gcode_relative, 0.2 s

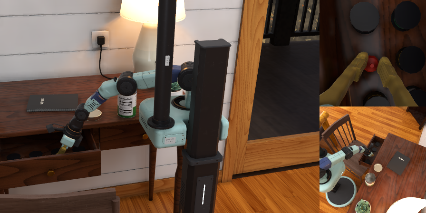R 230 445 43, 16 41 -90, 93 -36 0, 18. Camera -1291 583 991, 85 -30 -43, -31 -95 5

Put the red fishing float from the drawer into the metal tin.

G91 G1 X0.0 Y0.0 Z0.0 A0.0 B0.0 C0.0 S0.1
